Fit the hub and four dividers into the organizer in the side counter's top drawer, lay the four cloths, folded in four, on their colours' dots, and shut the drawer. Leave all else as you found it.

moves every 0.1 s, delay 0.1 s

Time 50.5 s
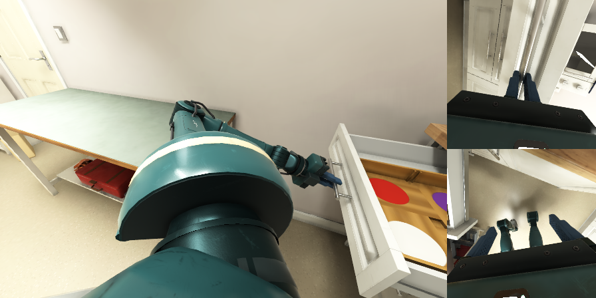C535 R598565220500600500517500401110e585521147 L594601345592537484536407490012e475551360 E580535

B487509500
B486509501
B486509501
B485509500
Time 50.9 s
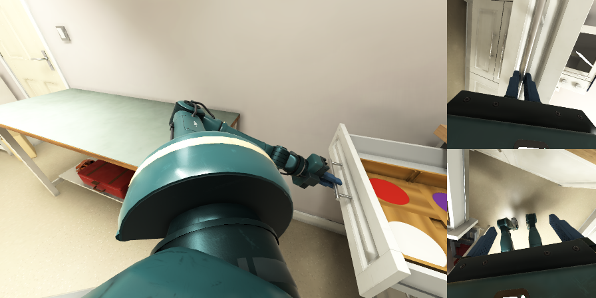C535 R598565220500600500517500401110e585521147 L594601345592537484535407489012e475551360 E580535

B485510500
B486510500
B486509500
B486509500
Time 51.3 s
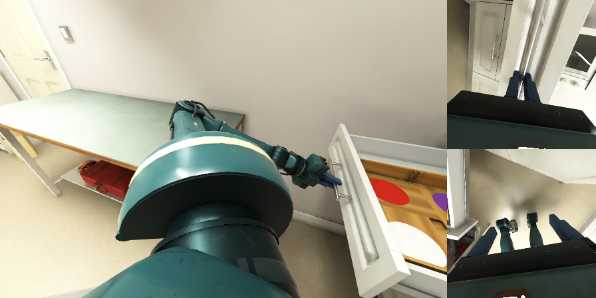C535 R598565220500600500517500401110e585521147 L593601345592537484535407490012e475551360 E580535

B486509500
B487509500
B487509500
B487508500
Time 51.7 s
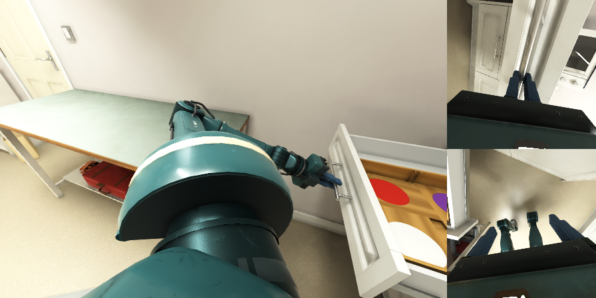C535 R598565220500600500517500401110e585521147 L593601345592537484535407489012e475551360 E580535

B488508500
B489507500
B490507500
B491506500
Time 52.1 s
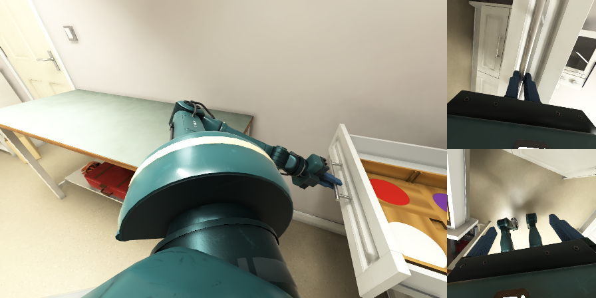C535 R598565220500600500517500401110e585521147 L593601345592537483535407489012e475551360 E580535

B492506500
B492505500
B493504500
B494503500
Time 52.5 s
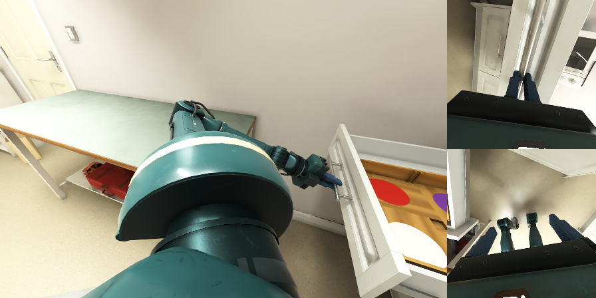C535 R598565220500600500517500401110e586521147 L593601344591537483535407489012e475551360 E580535

B496503500
B497502500
hold
hold
